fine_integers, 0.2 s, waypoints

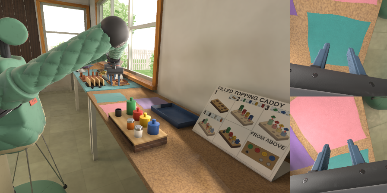R 615 187 968, 0 -1 -100, -100 0 0, 40. L 615 395 967, 0 0 -100, -100 0 0, 40. Base. Camera 443 -988 1235, 31 90 -29, 95 -31 5
61478,18666,96754,22231,-22142,80,3998,61520,39453,96661,22184,-22170,-23,3999,0,0,0

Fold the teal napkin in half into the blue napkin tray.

61397,18520,96863,22252,-22168,70,3998,61418,39327,96819,22205,-22196,-23,3999,2456,4012,777
